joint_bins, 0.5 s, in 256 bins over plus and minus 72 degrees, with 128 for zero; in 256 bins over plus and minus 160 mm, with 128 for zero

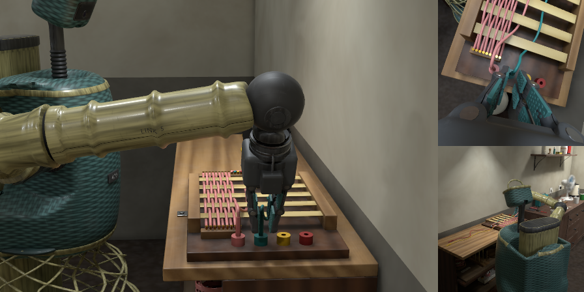R joints 124 61 66 80 -52 -100 -90, 742 -482 79, -13 37 -92, 94 35 0, 18. Torso joints 366. Base. Camera 925 -1334 432, -28 92 -26, 96 29 0

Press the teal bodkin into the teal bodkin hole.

139 125 121 144 98 131 138 41 128 128 128 128
